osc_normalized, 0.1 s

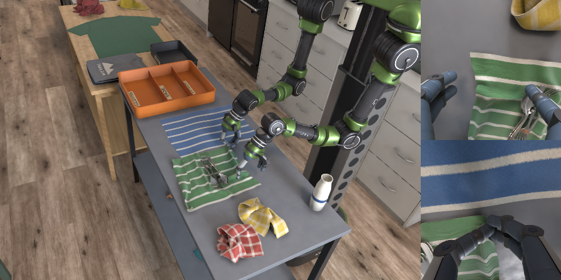R 508 -96 26, 0 9 -100, -100 8 1, 0, tips 0 -3 142, 12 3 144, -12 5 144. L 535 128 71, 0 0 -100, 99 10 0, 97, tips 0 58 146, 12 -55 146, -12 -56 147. Base. Camera 1150 924 1083, -35 -67 -65, -90 42 5

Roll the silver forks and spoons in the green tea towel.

[0.000, 0.000, 0.000, 0.000, 0.000, 0.000, 1.00, 0.000, 0.000, 0.000, 0.000, 0.000, 0.000, 0.000, 0.000, 0.000, 0.000, 0.010, -0.004, -0.001, 0.001, 0.009, -0.23, 0.000, -0.023, -0.001, 0.000, 0.026, -0.002, 0.000, 0.023, -0.002, 0.000, 0.000, 0.000]
